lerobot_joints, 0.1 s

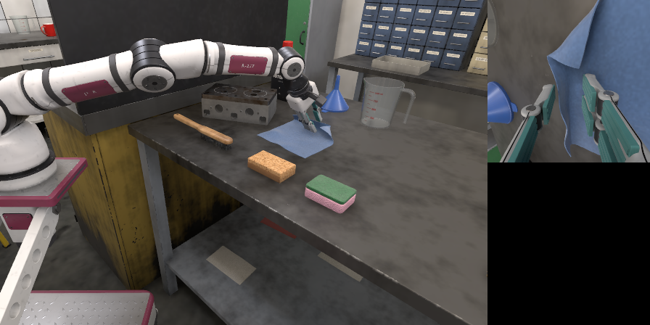R joints 90 72 40 31 -24 50 -113, 526 -832 893, 35 -45 -82, -49 66 -57, 32. Torso joints 317. Camera -402 -585 1281, 86 -2 -50, -2 -100 1
{"j1.pos": 89.9, "j2.pos": 72.1, "j3.pos": 39.5, "j4.pos": 31.2, "j5.pos": -24.4, "j6.pos": 50.3, "j7.pos": -112.8, "grip.pos": 26, "t1.pos": 316.9}

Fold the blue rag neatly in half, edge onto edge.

{"j1.pos": 90.4, "j2.pos": 72.1, "j3.pos": 40.5, "j4.pos": 32.3, "j5.pos": -24.0, "j6.pos": 46.5, "j7.pos": -113.4, "grip.pos": 33, "t1.pos": 316.9}
